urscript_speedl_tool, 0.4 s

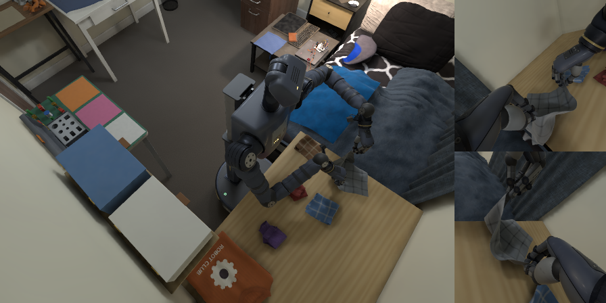R 540 1240 437, 11 98 -13, 98 -13 -15, 0, tips 16 44 123, 21 58 126, 3 56 126, -13 52 122, -27 54 110. L 645 1176 567, -18 96 -20, -31 14 94, 0, tips 14 -46 124, 22 -51 126, 5 -49 125, -12 -47 122, -27 -49 110. Base. Camera 1310, -3 90 44, 100 3 0

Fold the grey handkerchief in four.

speedl(in_tool([-0.019, 0.025, -0.073, 0.02, -0.12, -0.02]), a=5) # right
rq_move(255) # right
set_thumb([0.000, 0.003, -0.001]) # right
set_index([0.001, -0.003, 0.000]) # right
set_middle([0.002, -0.003, -0.001]) # right
set_ring([0.000, 0.000, 0.000]) # right
set_little([0.000, -0.002, 0.000]) # right
speedl(in_tool([-0.028, -0.005, -0.009, -0.01, 0.13, 0.02]), a=5) # left
rq_move(255) # left
set_thumb([0.000, 0.000, 0.000]) # left
set_index([0.000, 0.000, 0.000]) # left
set_middle([0.000, 0.000, 0.000]) # left
set_ring([0.000, 0.000, 0.000]) # left
set_little([0.000, 0.000, 0.000]) # left
set_base([0.000, 0.000, 0.000])
